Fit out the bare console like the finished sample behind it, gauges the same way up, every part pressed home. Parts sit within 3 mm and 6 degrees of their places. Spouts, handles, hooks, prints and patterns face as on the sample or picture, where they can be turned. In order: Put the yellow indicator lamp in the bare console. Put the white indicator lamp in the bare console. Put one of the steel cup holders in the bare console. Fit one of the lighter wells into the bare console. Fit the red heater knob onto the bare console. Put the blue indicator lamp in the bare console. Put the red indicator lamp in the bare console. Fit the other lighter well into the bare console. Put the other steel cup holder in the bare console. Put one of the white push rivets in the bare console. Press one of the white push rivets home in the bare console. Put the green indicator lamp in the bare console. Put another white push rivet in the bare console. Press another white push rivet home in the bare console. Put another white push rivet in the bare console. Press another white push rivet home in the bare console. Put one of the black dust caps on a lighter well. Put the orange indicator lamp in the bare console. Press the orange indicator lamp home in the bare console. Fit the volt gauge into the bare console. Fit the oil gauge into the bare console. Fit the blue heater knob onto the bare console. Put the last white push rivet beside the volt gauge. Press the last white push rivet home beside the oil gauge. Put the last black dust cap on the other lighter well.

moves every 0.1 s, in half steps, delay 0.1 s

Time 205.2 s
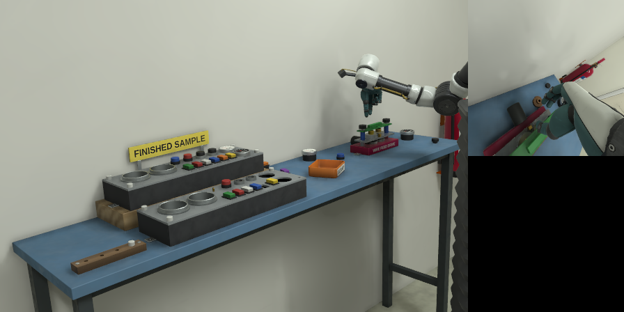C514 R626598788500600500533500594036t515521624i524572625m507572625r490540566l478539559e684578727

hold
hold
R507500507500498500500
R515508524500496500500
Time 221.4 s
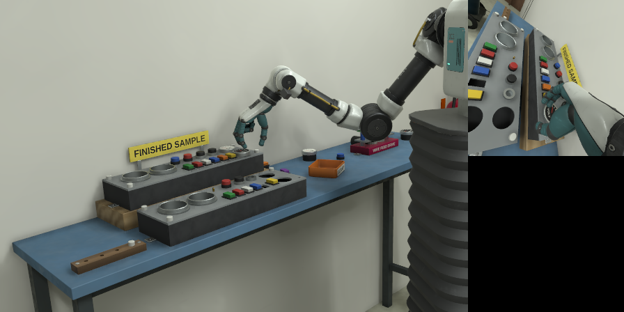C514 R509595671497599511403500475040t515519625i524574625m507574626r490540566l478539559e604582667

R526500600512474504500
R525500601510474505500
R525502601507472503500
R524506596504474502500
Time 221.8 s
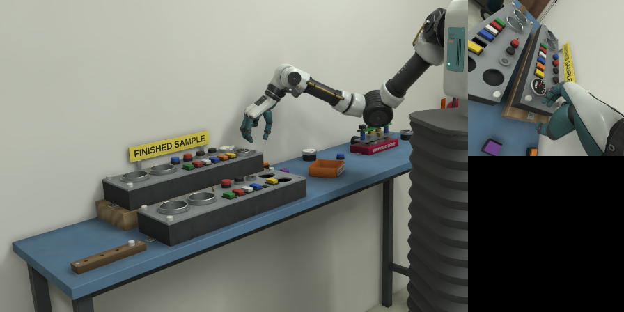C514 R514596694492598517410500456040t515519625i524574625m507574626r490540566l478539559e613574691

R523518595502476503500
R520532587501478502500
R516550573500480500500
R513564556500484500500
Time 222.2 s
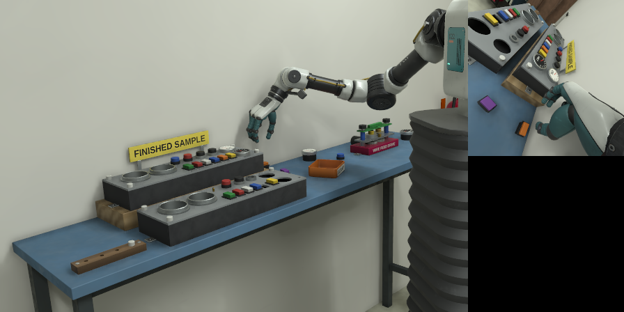C514 R518603713488598517419500441040t515519625i524574625m507574626r490540566l478539559e619565704

R506566534500490500500
R501560516
R500544504
R502524499
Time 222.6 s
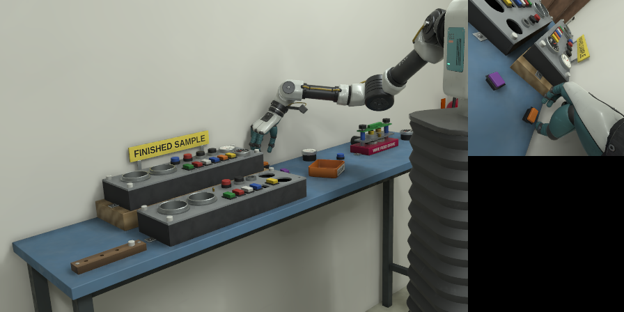C514 R518617719487598516422500437040t515519625i524574625m507574626r490540566l478539559e617567701

R503510498
hold
hold
hold
R501502497
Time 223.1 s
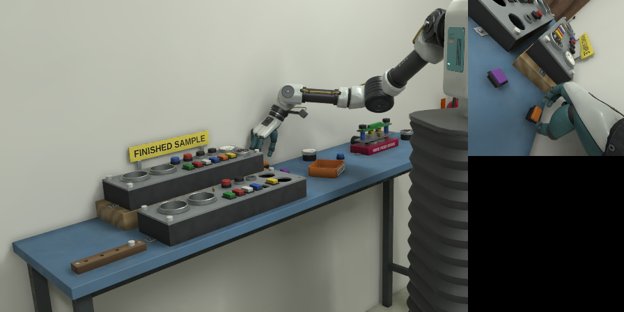C514 R518619719487598516422500438040t515519625i524574625m507574626r490540566l478539559e616567700

R499512498
R499518498
R501522497
R502518499
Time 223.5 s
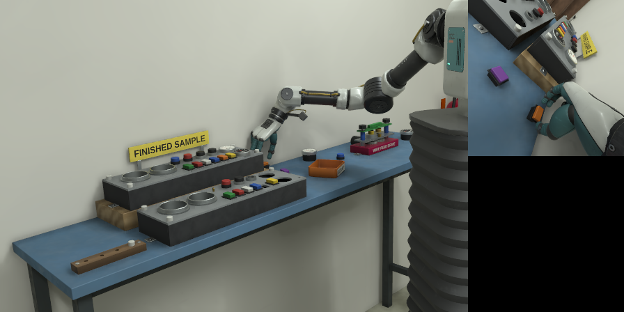C514 R518622719487598516422500438040t515519625i524574625m507574626r490540566l478539559e615568698

R503508498
R503502498
hold
hold
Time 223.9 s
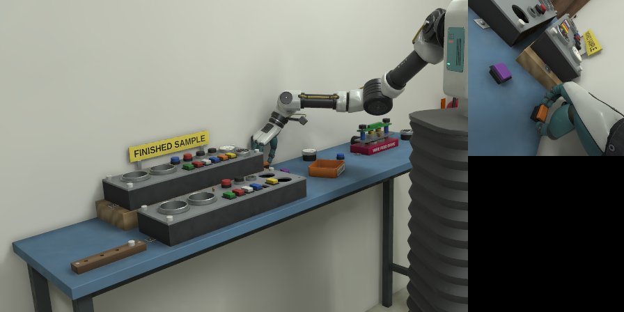C514 R518625719487598516422500438040t515519625i524574625m507574626r490540566l478539559e615569698

Rt500508500i500494500m500493500
Rt501504500i500498500m500498500
Rt501510498i500495499m500495498r500500499l501500499
Rt500505500i500494500m500494500r500501500l501500500
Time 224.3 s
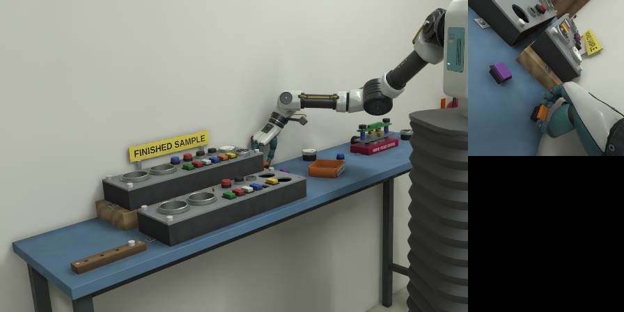C514 R518625719487598516422500438031t515525624i524571625m507571625r490540566l478539559e615569698

Rt500499500i500495500m500495500
Rt500504499i500498499m500498499
Rt501515496i499497499m499497498r500500497l500500498
Rt502524493i499494498m499494497
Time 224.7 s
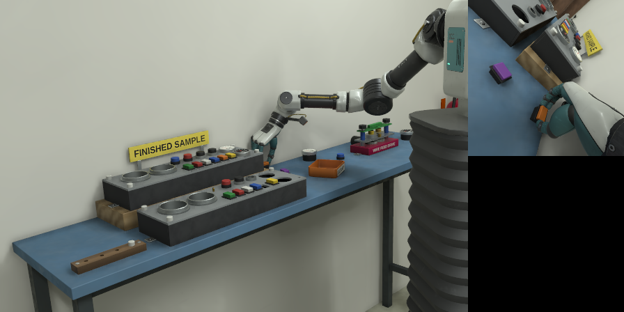C514 R518625719487598516422500438029t515525624i524569625m507569625r490541565l479539559e615569698

Rt502521494i499492498m499492497l501500497
Rt502520494i499489497m500489496r500500497l501500498
Rl501501498
Rr500500497l500500498
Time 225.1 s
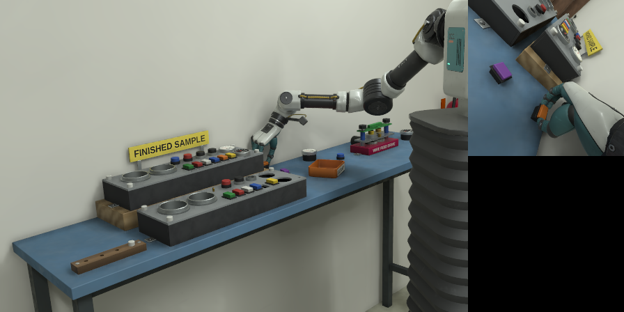C514 R518625719487598516422500438027t515527624i524569625m506569625r490540561l479540556e615569698

Rr500500497l500500498
hold
R502484496m499490497r500501497l500501498
R503470493
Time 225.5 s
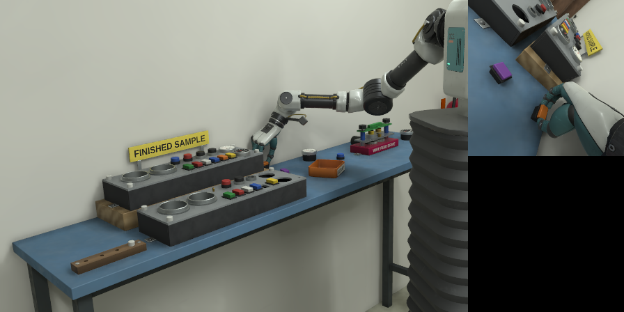C514 R518624719487598516422500438027t515527624i524569625m506569625r490540559l479540553e615569698

R503450486500506500500
R501434476500512500500r500501499l500501499
R498428463500518500500
R493426457500524500500
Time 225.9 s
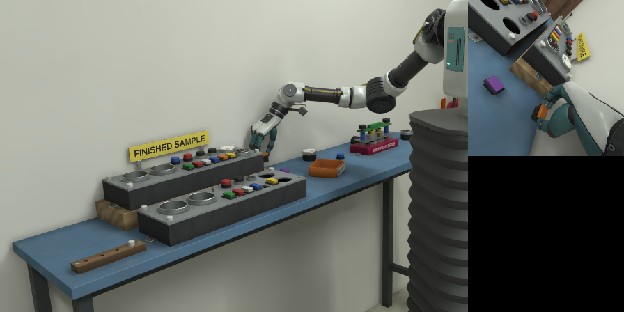C514 R518612714488598517417500444027t515527624i524569625m506569625r490542557l478541552e619568701

R490426454500530500500r499501499l500501499
R487430454500532500500
R487438458500528500500
R489450464500522500500
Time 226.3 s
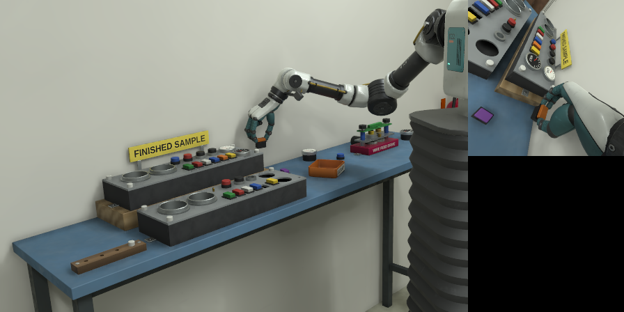C514 R515597705492598519407500464027t515527624i524569625m506569625r490542556l478542551e617570698

R494464476500514500500
R497476485500508500500
R500488493500504500500
R501494497
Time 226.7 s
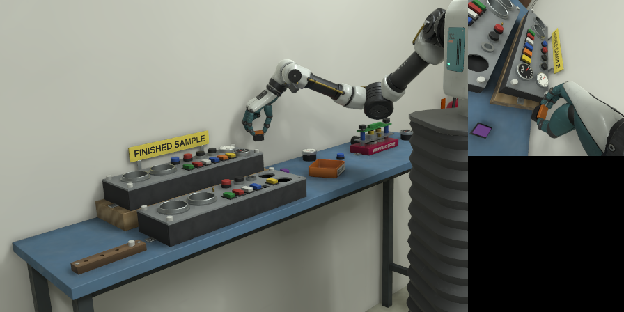C514 R514592702494598520404500471027t515527624i524569625m506569625r490542556l478542551e614572694

hold
hold
B500501500
B498508500
B494520500
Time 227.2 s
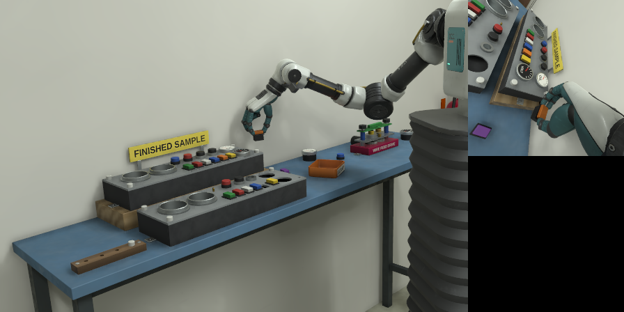C514 R514593701494598519404500471027t515527624i524569625m506569625r490542556l478542551e614572693

B489532499
B486539499
B486542500
B487539500
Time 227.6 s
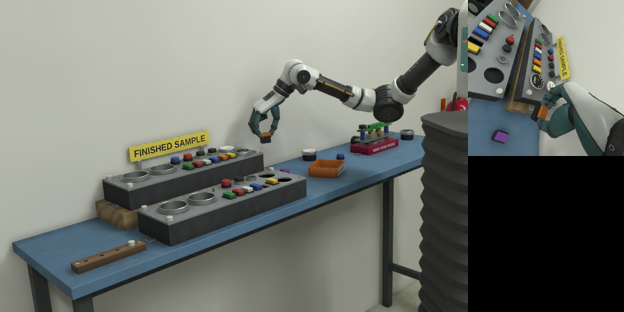C514 R522591684494598520404500471027t515527624i524569625m506569625r490542556l478542551e622572677

B490529499
B494517499
hold
hold
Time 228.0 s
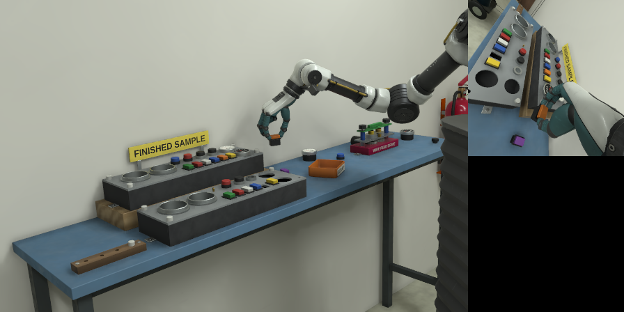C514 R526591676494598520404500472027t515527624i524569625m506569625r490542556l478542551e626571670

hold
hold
hold
hold
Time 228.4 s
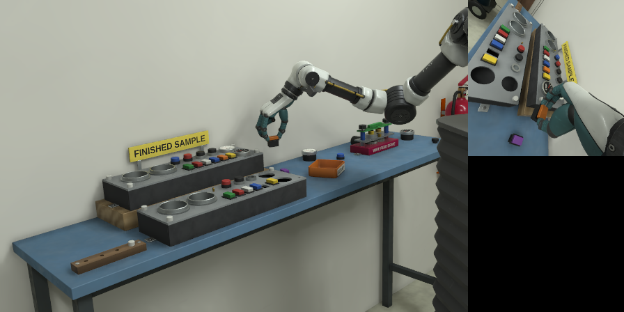C514 R525592678494598520404500472027t515527624i524569625m506569625r490542556l478542551e625572670

hold
hold
hold
hold
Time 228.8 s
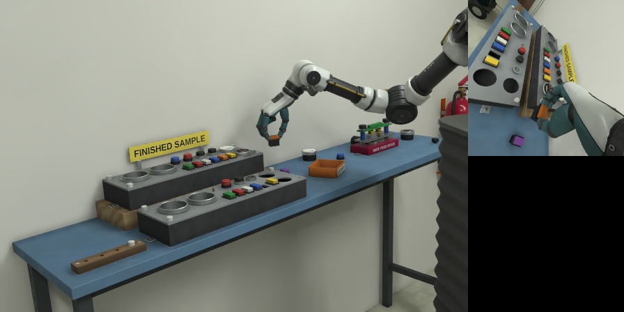C514 R525592677494598520404500472027t515527624i524569625m506569625r490542556l478542551e625572670

R498498482500508500500
R494498466500518500500
R490502452500528500500
R487506444502534499500
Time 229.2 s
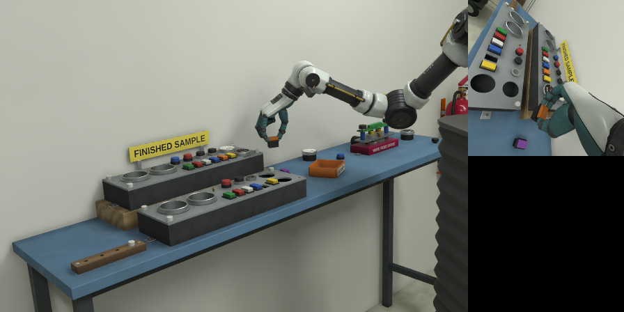C514 R524593672496598520401500484027t515527624i524569625m506569625r490542556l478542551e622576661

R485506440502538499500
R486504442502538499500
R488504441500536500500
R488504441500536500500
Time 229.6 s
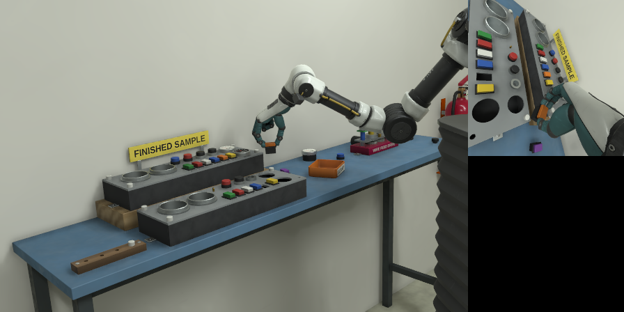C514 R521595659503598520401500512027t515527624i524569625m506569625r490542556l478542551e615582640

R488506441502538499500
R486504442503536501500
R488504441503536501500
R488506441500536500500
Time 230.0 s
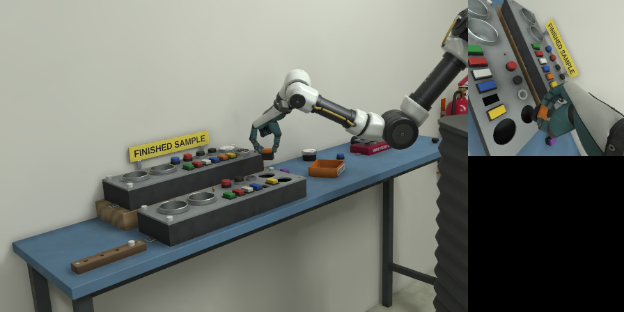C514 R518597646508598519408500539027t515527624i524569625m506569625r490542556l478542551e609581621

R486508442500536500500
R487510444502536499500
R489512443503536501500
R489516443501536502500
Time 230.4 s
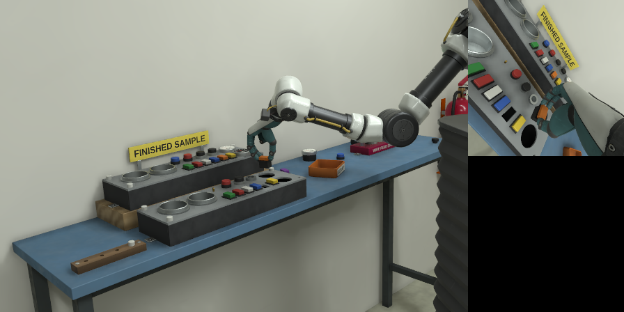C514 R515599634513598517422500563027t515527624i524569625m506569625r490542556l478542551e604576608

R491526449500532500500t501519494r500501500
R491532460500526500500
R496530476498516501500
R501520490
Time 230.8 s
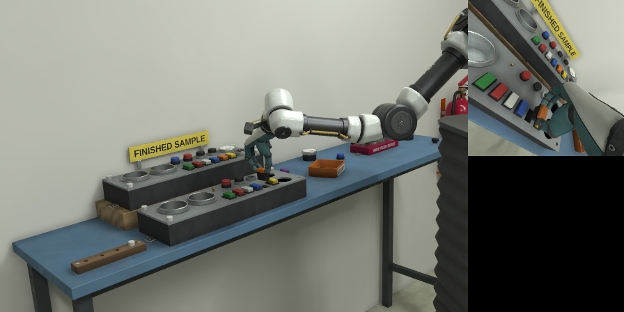C514 R513606625516598513436500577027t515527624i524569625m506569625r490543556l478542551e601571602

R502510499
hold
hold
R503496498
hold
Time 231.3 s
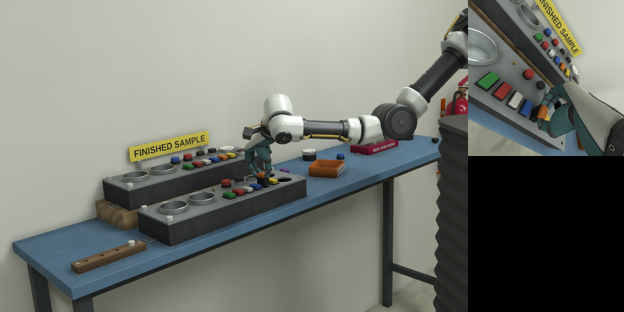C514 R513608625516598513436500577027t515527624i524569625m506569625r490543556l478542551e601571602

R504500500499496503500
R506506501498494504500
R506512501
R503516498498498501500
